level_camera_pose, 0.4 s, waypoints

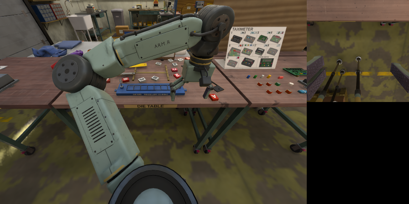R 143 291 319, 0 100 0, 100 0 0, 120. Base. Head 0 45. Camera 422, 0 71 71, 100 0 0
R536573330500600500600500500120 B500500500 E500500

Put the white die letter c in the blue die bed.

B576460500
